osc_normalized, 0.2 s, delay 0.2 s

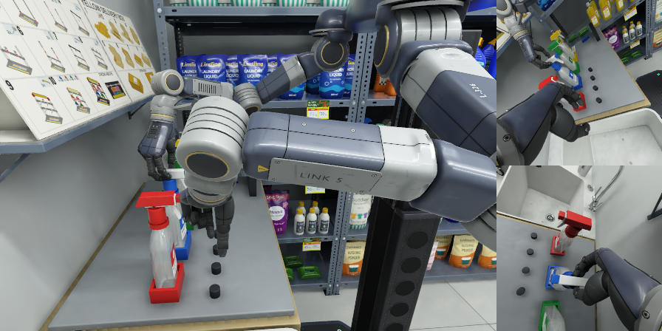R 569 -13 283, -11 -25 -96, 42 87 -28, 21, tips 7 26 124, 23 58 124, 7 67 126, -10 41 56, -22 41 52. L 417 294 282, 0 0 -100, -24 97 0, 38, tips 15 -20 124, 23 -73 125, 6 -73 125, -10 -41 66, -21 -39 60. Base. Camera 383 679 563, -5 -93 -36, -100 5 -1

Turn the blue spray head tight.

[0.000, 0.000, 0.000, 0.000, 0.000, 0.000, 0.15, 0.006, 0.008, 0.000, 0.007, 0.001, 0.002, 0.000, 0.008, -0.003, 0.000, -0.008, 0.003, -0.003, 0.000, 0.007, 0.000, 0.000, 0.000, 0.000, 0.000, 0.000, 0.21, 0.000, 0.000, 0.000, 0.000, 0.000, 0.000, 0.000, 0.000, 0.000, 0.000, 0.000, 0.000, 0.000, 0.000, 0.000, 0.000, 0.000, 0.000]
